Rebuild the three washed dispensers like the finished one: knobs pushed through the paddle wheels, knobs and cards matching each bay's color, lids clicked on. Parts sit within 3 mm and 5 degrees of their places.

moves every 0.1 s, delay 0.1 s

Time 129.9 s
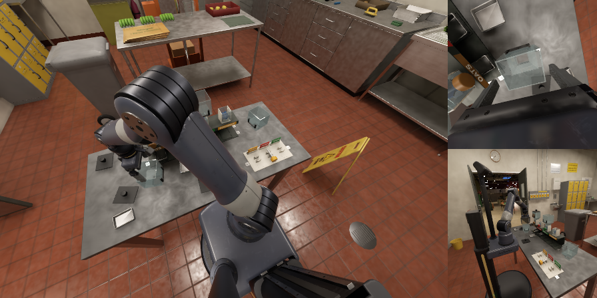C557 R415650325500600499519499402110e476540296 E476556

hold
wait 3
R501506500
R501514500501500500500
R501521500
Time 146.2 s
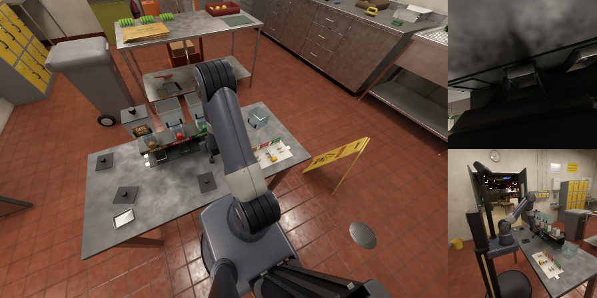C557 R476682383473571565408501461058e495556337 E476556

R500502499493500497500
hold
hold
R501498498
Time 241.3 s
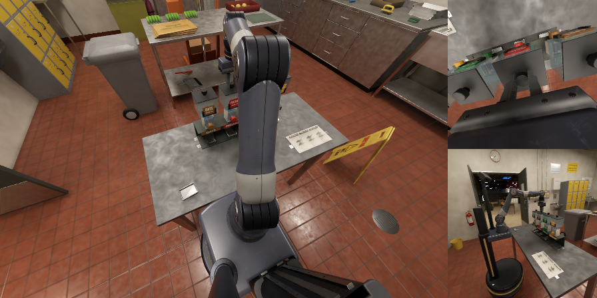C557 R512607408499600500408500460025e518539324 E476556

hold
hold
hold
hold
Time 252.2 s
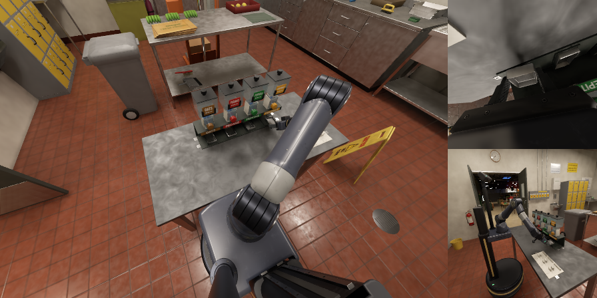C557 R582676411468571562408492462058e569567335 E476556

R487503525
R488503523
R490502519
R492502514
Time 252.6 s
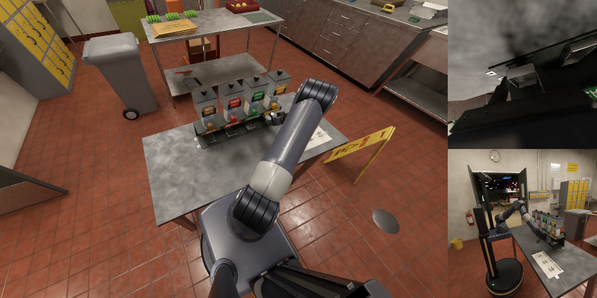C557 R578678422469571563408495461058e566571341 E476556

R496500507
hold
hold
hold
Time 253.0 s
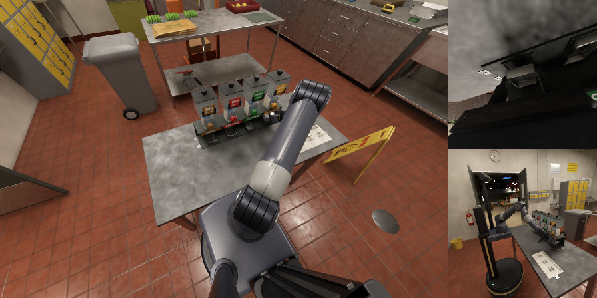C557 R577679426469571563408495461058e565573343 E476556

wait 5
R499499499
hold
R499499499
hold
hold
R499504499
R498509499499499500500
R500507499
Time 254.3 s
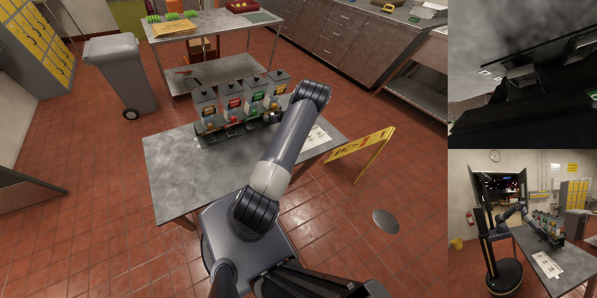C557 R576680426469571563408495461058e565574343 E476556

R503502499500500499500
R503500498502500497500
R501501496503500495500
R501500494502501496500
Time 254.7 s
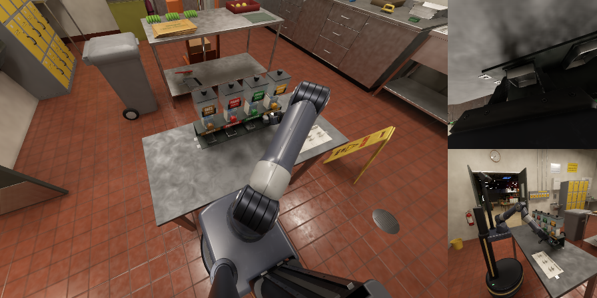C557 R577682426470571563408497460058e565575343 E476556

R502499493
hold
hold
R501500496499499499500
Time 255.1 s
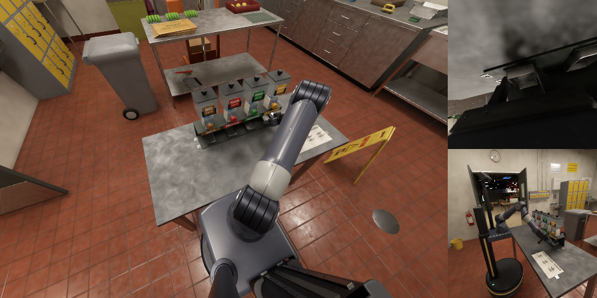C557 R577682424473571565408500461058e565574343 E476556

hold
hold
R499501498495499498500
R499503499492499496512
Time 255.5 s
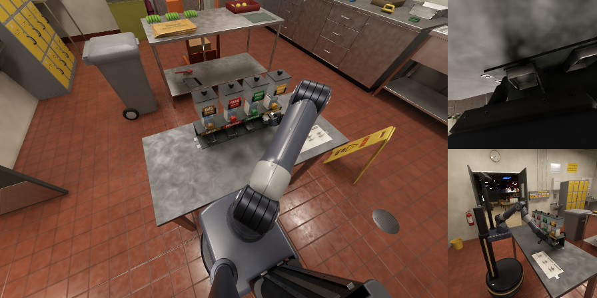C557 R577682424473571565408500461058e565574343 E476556

R499502499494500497500
hold
hold
R500498498
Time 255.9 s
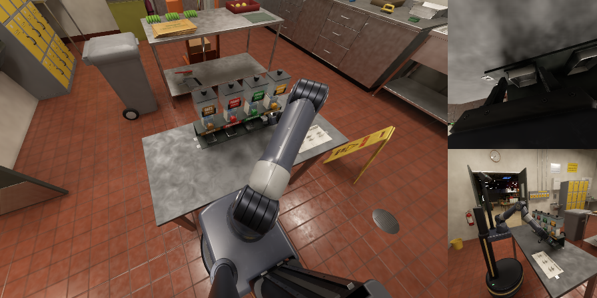C557 R577683425475577559408500461070e563573344 E476556

R503494492
R506489483
R510484475
R513481469
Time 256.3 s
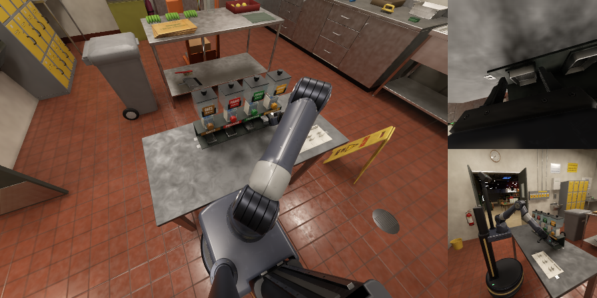C557 R578680420475577559408500461070e565568340 E476556

R518478460
R520477452
R521478451
R519481456
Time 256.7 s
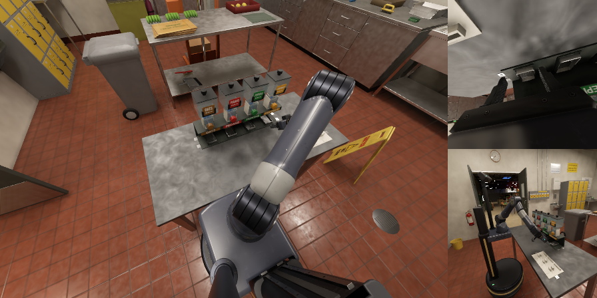C557 R585672405475577559408500461070e567560331 E476556

R514486467
R508492480
R503497491
hold
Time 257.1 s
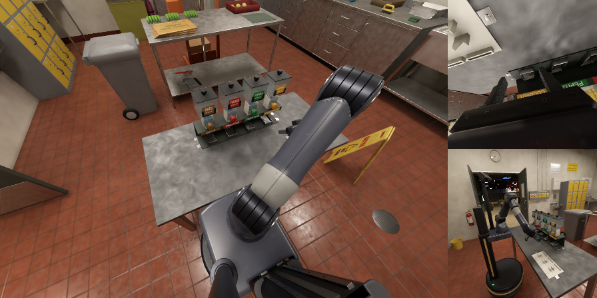C557 R591666390475577559408500461070e570553321 E476556

hold
hold
hold
hold
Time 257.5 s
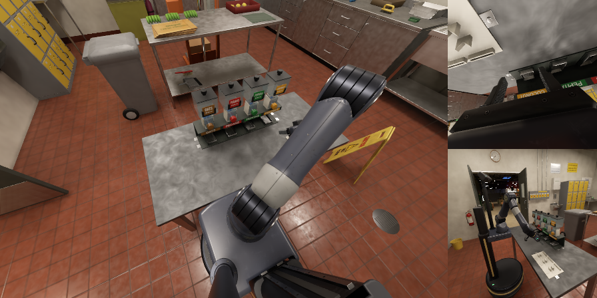C557 R591666390475577559408500460070e570553321 E476556

hold
hold
hold
hold
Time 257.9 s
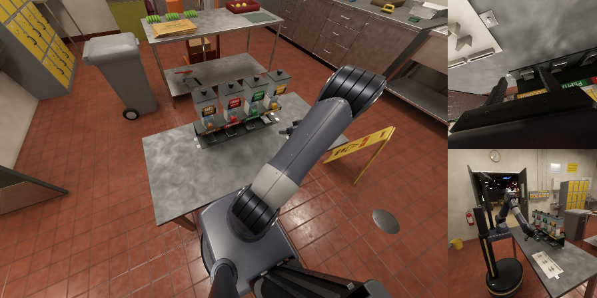C557 R591666390475577559408500460070e570553321 E476556

done
